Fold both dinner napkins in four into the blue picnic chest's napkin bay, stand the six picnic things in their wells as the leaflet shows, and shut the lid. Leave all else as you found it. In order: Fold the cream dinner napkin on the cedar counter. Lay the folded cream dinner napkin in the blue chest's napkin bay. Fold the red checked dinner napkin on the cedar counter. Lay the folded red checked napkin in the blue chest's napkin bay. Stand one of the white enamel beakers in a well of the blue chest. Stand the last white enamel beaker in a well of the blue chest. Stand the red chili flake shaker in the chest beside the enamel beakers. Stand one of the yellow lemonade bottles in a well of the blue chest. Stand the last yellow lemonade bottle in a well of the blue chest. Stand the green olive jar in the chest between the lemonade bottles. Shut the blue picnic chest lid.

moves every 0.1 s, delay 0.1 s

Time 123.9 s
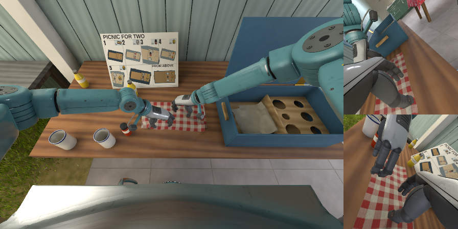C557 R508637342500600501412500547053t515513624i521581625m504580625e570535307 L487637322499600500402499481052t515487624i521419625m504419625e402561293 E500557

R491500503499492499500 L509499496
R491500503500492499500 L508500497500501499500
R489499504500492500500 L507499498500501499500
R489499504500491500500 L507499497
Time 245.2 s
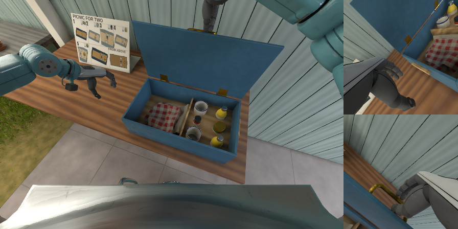C557 R527556368500600501533499594023t515527625i521565625m504565625e577528305 L427603347500600500443500418065t515493625i521414626m504414626e372547269 E500557

hold
hold
Rt500501500
Rt500505499i500498500m500498500
Rt500507499i500496500m500496500
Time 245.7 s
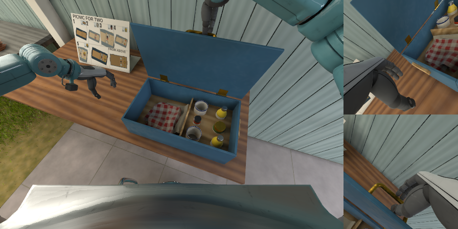C557 R526556366500600500533500594024t515527625i521565625m504565625e577529305 L427603347500600500443500417065t515493625i521414626m504414626e372547269 E500557

Ri500495500m500496500
Rt500504500i500495500m500496500
Rt500503500i500495500m500495500
Rt500503500i500495500
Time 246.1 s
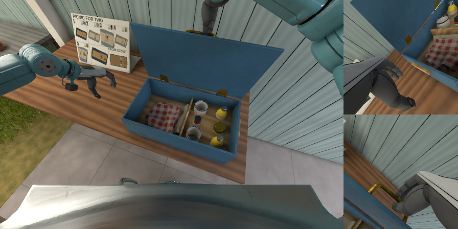C557 R526556366500600500533500594013t515533624i521561625m504561625e577529305 L427603347500600500443500417065t515493625i521414626m504414626e372547269 E500557

Rt500504500i500495500m500495500
Rt500499500i500495500m500495500
Ri500495500m500495500
Ri500495500m500495500
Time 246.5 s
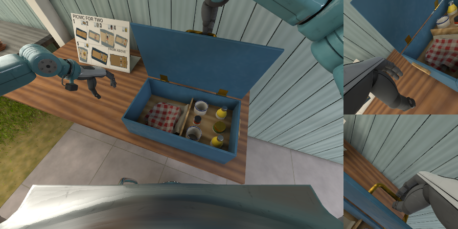C557 R526556366500600500533500594006t515535625i521555626m504555625e577529305 L427603347500600500443500417065t515493625i521414626m504414626e372547269 E500557

Rt500505499i500498499m500500499
Rt501510498i500496498m500500499
Rt501514496i499493496m500499498
hold
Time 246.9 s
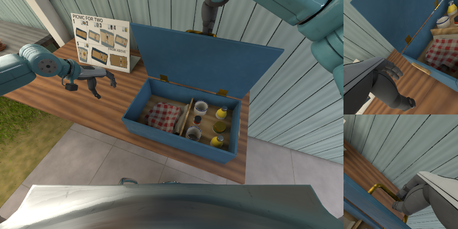C557 R526556366500600500533500594003t515534624i521552626m504553625e577529305 L427603347500600500443500417065t515493625i521414626m504414626e372547269 E500557

Rt501514496i499493496m500497499
hold
Rt501511497i500492497m500496499
hold
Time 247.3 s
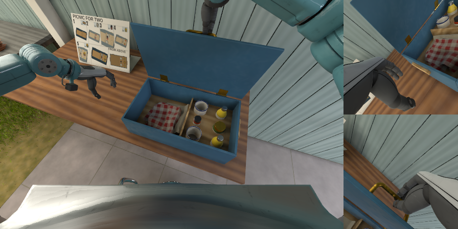C557 R526556366500600500533500594000t515538624i520552625m504552624e577529305 L427603347500600500443500417065t515493625i521414626m504414626e372547269 E500557

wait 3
R499497500
hold
hold
R496498492
R493499481501500501500
R487502466e507498498
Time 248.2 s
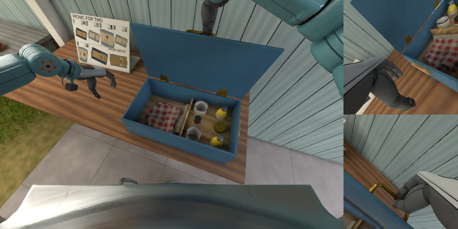C557 R526556365500600500533500594000t515538624i521552625m504552625e577529305 L427603347500600500443500417065t515493625i521414626m504414626e372547268 E500557

R483505455e509487496
R481510451e506480496
R481515451499500500500e503477496
R482520452498500500500e498478498
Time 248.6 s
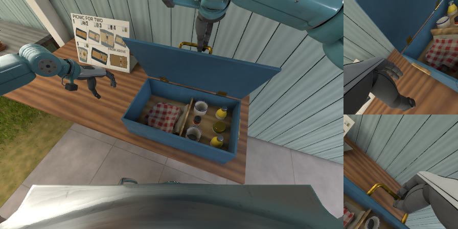C557 R520559349499600502533499594000t515538624i521552625m504552625e581525303 L427603347500600500444500417065t515493625i521414626m504414626e372547268 E500557

R483524453497500501500e493478498 Le500501500
R484529456495500501500e491486500
R485532460494500502500 Le499499499
R486535463494500502500
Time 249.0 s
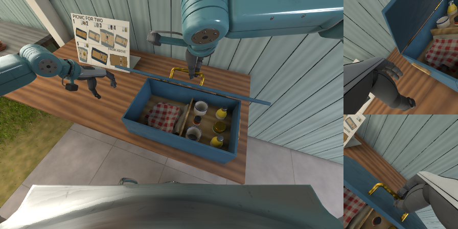C557 R513570330498600498533502594000t515539624i521552625m504551624e578517303 L427603347500600500443500418065t515493625i521414626m504414626e372547268 E500557

R488538465494500502500
R489543469494500502500t502508497m500497498
R490544473494500502500
R492543477495499502500
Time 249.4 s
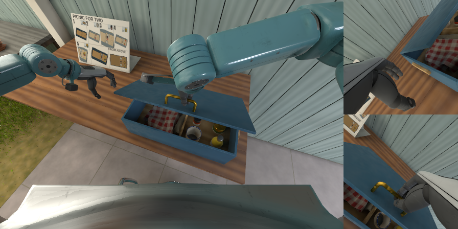C557 R508587315496599490534510594000t515541623i521552625m504550624e573526306 L427603347500600500444500417065t515493625i521414626m504414626e372547269 E500557

R493541482495499501500
R495533487496500501500e493520501
R497524492497500501500
R498516495
